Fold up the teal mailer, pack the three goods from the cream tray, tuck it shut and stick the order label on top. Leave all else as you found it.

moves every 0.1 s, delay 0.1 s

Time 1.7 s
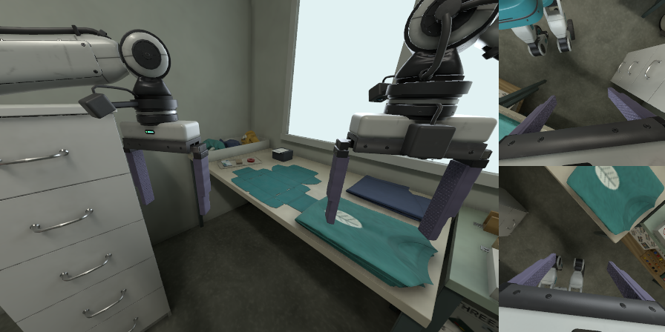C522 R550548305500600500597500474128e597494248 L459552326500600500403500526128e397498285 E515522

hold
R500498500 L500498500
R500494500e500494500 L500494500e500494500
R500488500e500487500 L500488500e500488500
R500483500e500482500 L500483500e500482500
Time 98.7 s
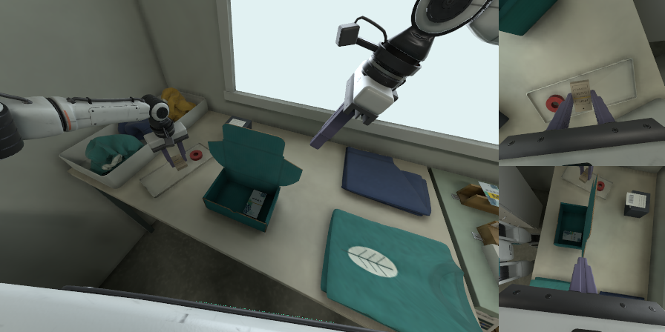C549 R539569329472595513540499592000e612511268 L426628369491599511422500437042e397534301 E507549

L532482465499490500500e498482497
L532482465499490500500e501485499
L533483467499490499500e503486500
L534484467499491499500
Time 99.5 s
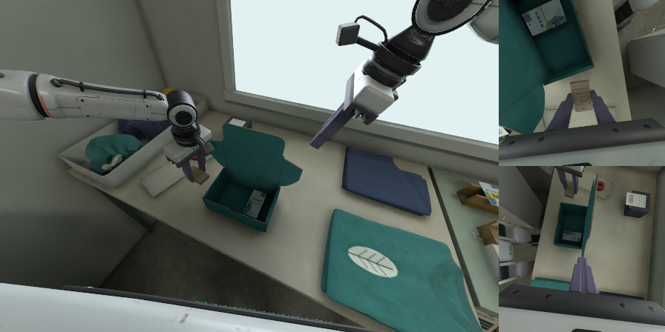C549 R539568329472595513540499592000e612510268 L455614341488599508444500417042e401523301 E507549

L543504476499491499500e533499514
L543506478500492500500
L541510485500493500500
L536514491500495499500
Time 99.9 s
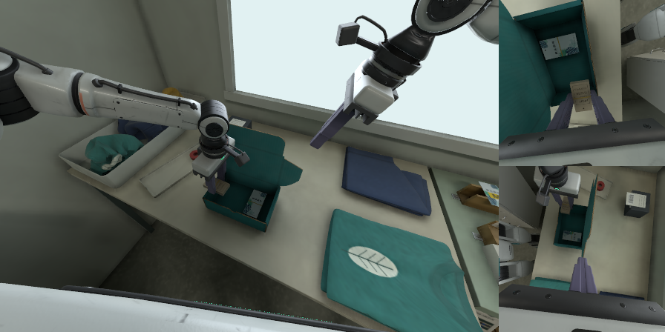C549 R539569329472595513540499592000e612510268 L474616330487599506456500410042e415522307 E507549

L522511496
hold
hold
hold
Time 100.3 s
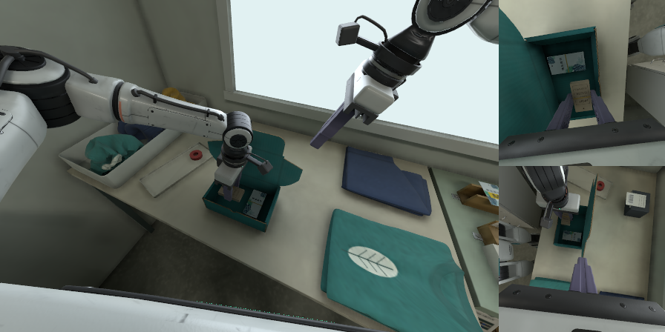C549 R539569329472595513540499592000e612510268 L484620327487599506460500408042e424525310 E507549

L500517501
L500533501e508516503
L500539500e509519503
L500534500e506519502
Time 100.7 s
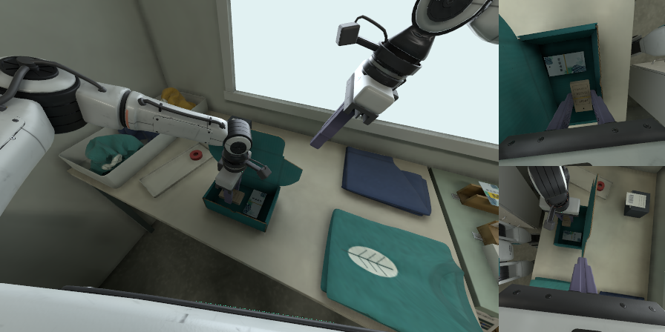C549 R539568329472595513540499592000e612510268 L484627328487599505460500408042e425529311 E507549

L499529500e505516502
L500523500500500500511
L500513500
L500504500
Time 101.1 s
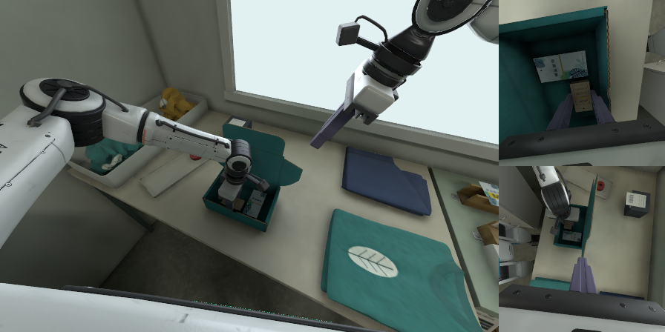C549 R539568329472595513540499592000e612510268 L483640328487599506460500408042e428536311 E507549

hold
hold
hold
L500478500
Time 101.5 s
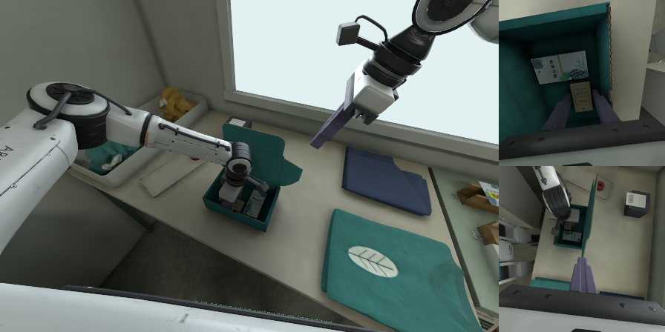C549 R539568329472595513540499592000e612510268 L483641328487599506460500408053e428537311 E507549

L500457500
L498450501500501500500
L494455502500503500523e487472495
L485466507501506501500
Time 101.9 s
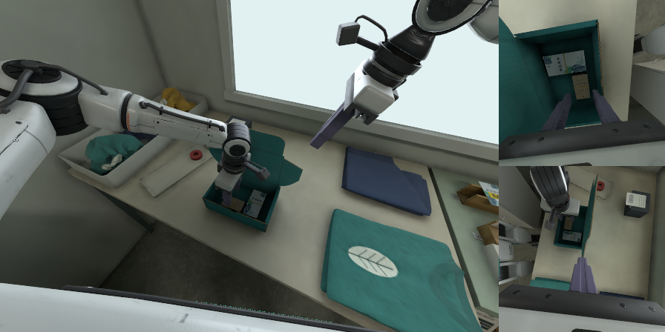C549 R539568329472595513540499592000e612510268 L483624328488599506459501409053e424529311 E507549

L474477512502511502500
L464487517503515502500
L456494520503518503500
L454497521504520503500e463495484
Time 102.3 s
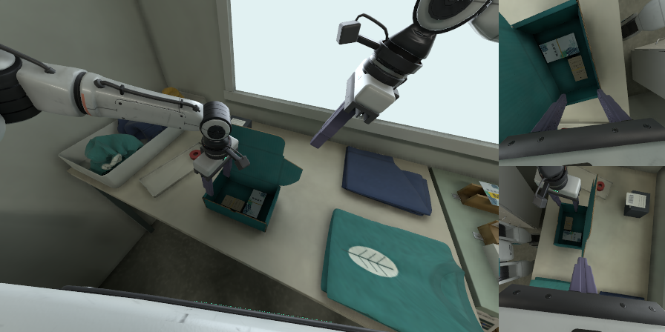C549 R539568329472595513540499592000e612510268 L470615334487598512443503418076e414522307 E507549

L455498522504520502500e464495482
L458498525504520503500
L462500529504520503500
L469502537504520503500
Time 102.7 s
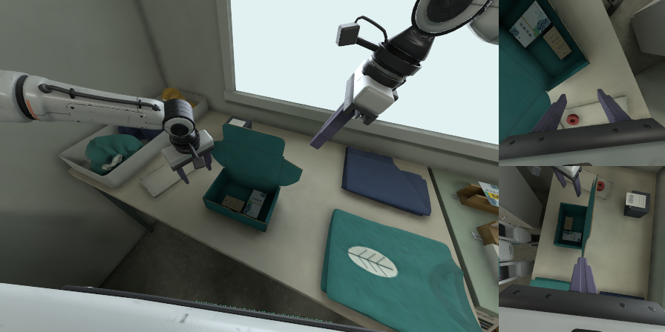C549 R539569329472595513540499592000e612511268 L452615345489597522421505439076e398521300 E507549

L474504542504520503500
L477506545505520503500e496505498
L478506545505520502500
L478505546505520502500
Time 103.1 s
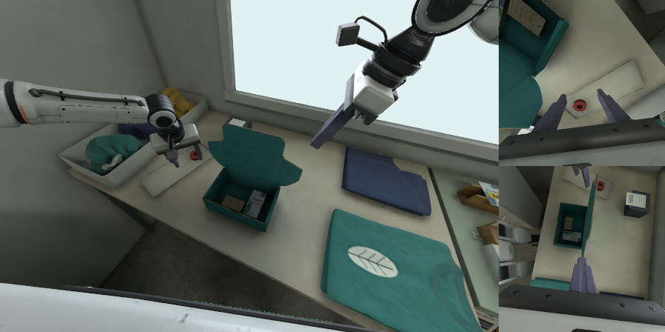C549 R539569329472595513540499592000e612510268 L440617363493595531406504466076e392524296 E507549

L478505546505520503500
L479506546505521503500
L482506544504520502500
L491506536504517502500
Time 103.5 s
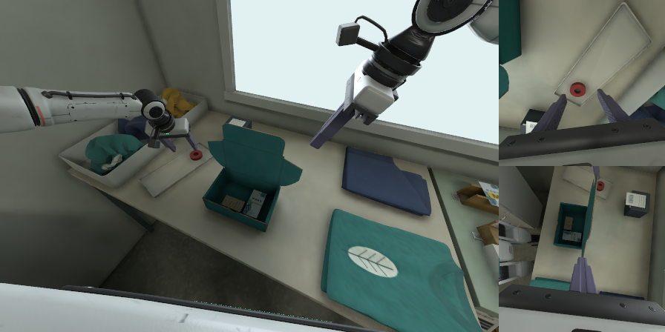C549 R539569329472595513540499592000e612510268 L431619383501593537400502496076e393529298 E507549

L503507526504513502500e514510510
L516512514502508501500e516508510
L522515504501503501500e515505508
L516510500501501500500
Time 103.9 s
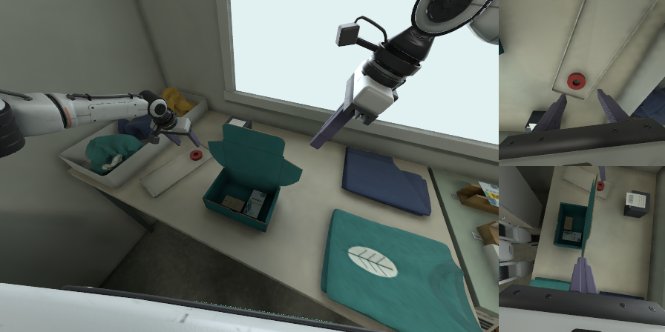C549 R539569329472595513540499592000e612510268 L433624392506592540401500513076e399534302 E507549

L506503499
hold
hold
L501518500
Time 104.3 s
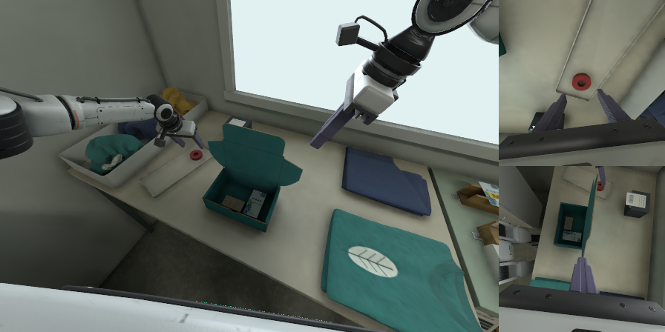C549 R539568329472595513540499592000e612510268 L436625392506591540401500513076e401535303 E507549

L501535500
L501537500
L500527501
L500515500500500501500
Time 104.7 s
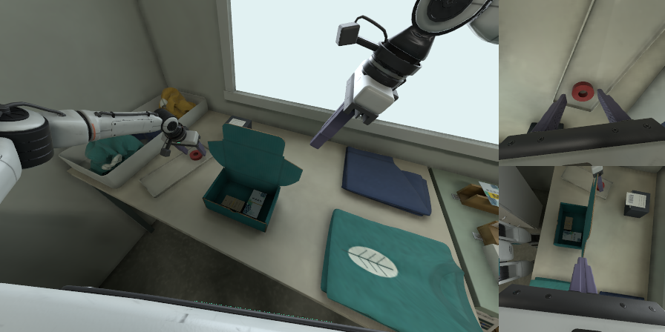C549 R539569329472595513540499592000e612510268 L436636392506591540401500513076e404541304 E507549

L500505500
hold
L500500500500500500495
hold
L500500500500500500495
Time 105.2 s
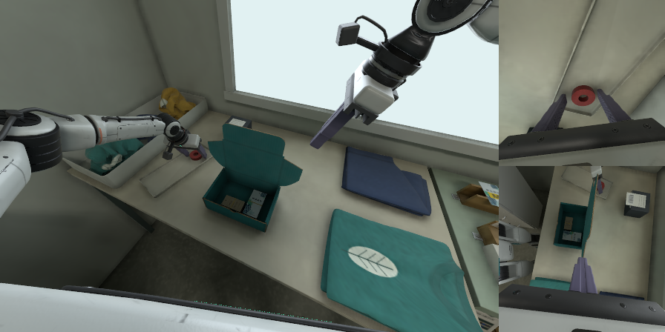C549 R539569329472595513540499592000e612510268 L436640392505591540401500513076e405544304 E507549

hold
L500500500500500500495
hold
L500500500500500500495
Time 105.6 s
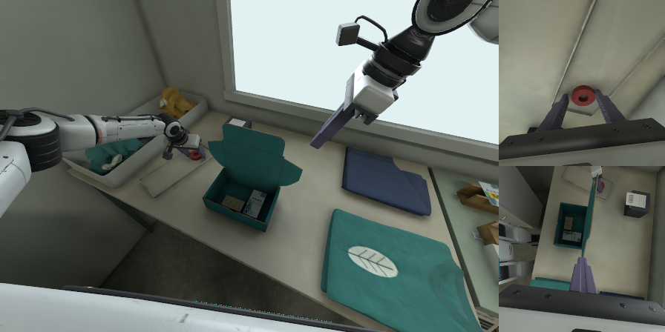C549 R539569329472595513540499592000e612510268 L436640392505591540401500513066e405544304 E507549

hold
L500500500500500500495
hold
L500500500500500500495
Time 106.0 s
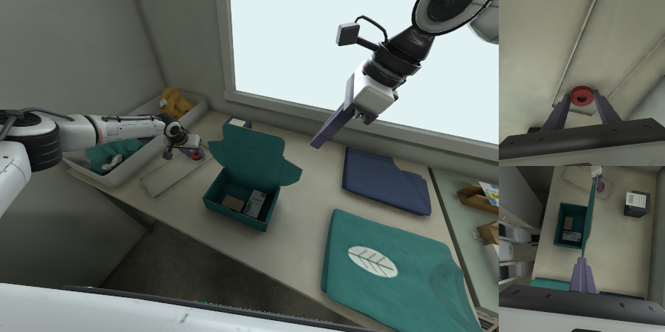C549 R539569329472595513540499592000e612510268 L436640392505591540401500513056e405544304 E507549

hold
L500500500500500500495
L500500500500500500504
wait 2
L500482493e489485496
L501465483500501500500e478471491
Re500499500 L502464470500503500500e470469484
L503472459500504500500e467473478
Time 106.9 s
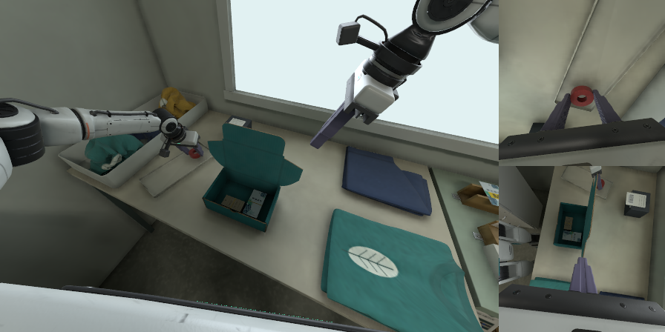C549 R539568329472595513540499592000e612510268 L437633389505591541401499514056e400538302 E507549

L503478452499505499500e467478475
L504478450499505499500e468485473
L504478449499505500500e471487472
L506480451499505500500e474497473
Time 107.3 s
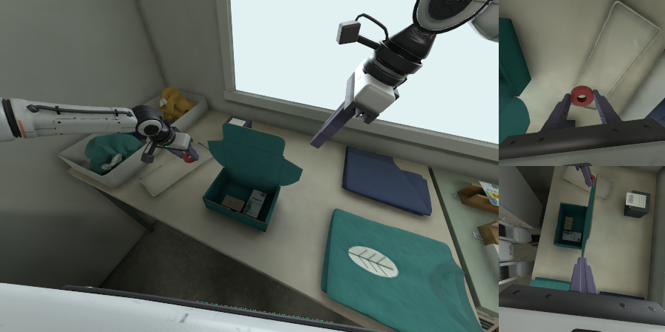C549 R539568329472595513540499592000e612510268 L438622369508591541402500520056e386528292 E507549

L515485458499505500500e481503480
L525490467499505500500
L539495476499505500500
L549499483499505500500
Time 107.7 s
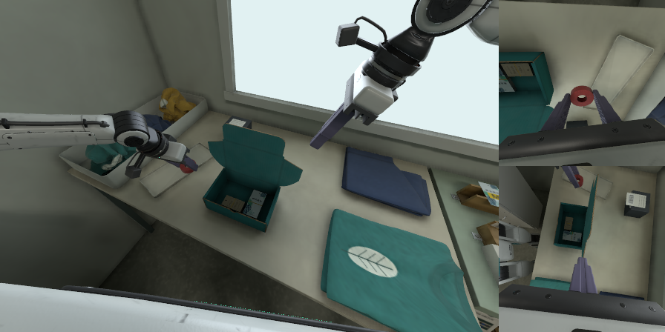C549 R539569329472595513540499592000e612511268 L444615351511591540404500528056e379528284 E507549

L553501487500505500500e531495529
L554501488500506500500e534496529
L554501488500505500500e537500528
L553503489500504499500e537501525
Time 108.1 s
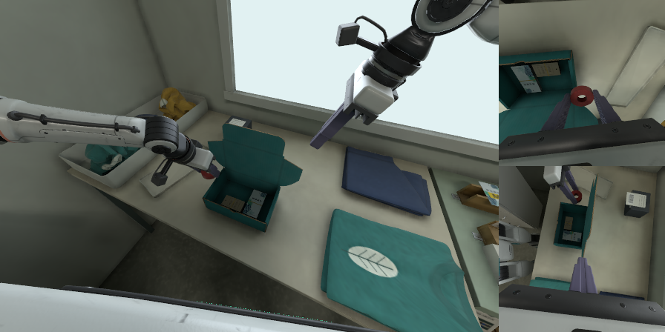C549 R539569329472595513540499592000e612510268 L466615345514591538406499535056e391526295 E507549

L549510493500504499500
L543514497
L526510499
L508504499500501499500
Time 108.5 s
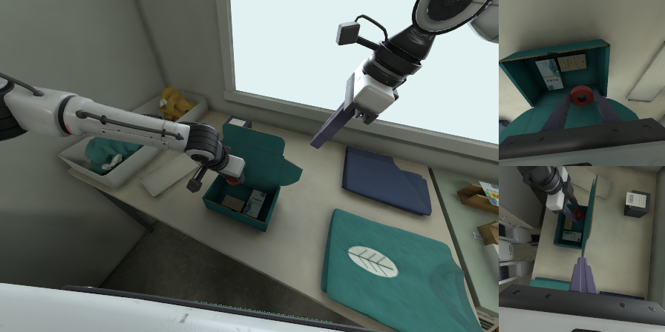C549 R539568329472595513540499592000e612510268 L487618341516592537408500540056e408528306 E507549

L500500500
hold
L500502500
L499517500
